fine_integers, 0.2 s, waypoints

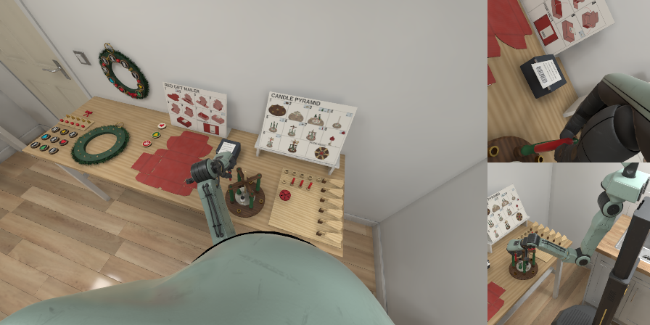R 542 232 206, 16 -32 -93, 95 31 6, 0, tips 20 43 149, 22 68 150, 8 54 76, -13 52 67. Base. Camera 100 23 936, 57 18 -80, 30 -95 0
54156,23164,20648,16542,22610,-2416,0,1970,4323,14869,2216,6817,15037,847,5403,7554,-1336,5210,6710,0,0,0

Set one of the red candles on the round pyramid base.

53780,24118,15634,16378,22755,-2206,0,2169,5826,14372,2461,5195,14449,846,5319,7607,-1335,5219,6712,2,0,0
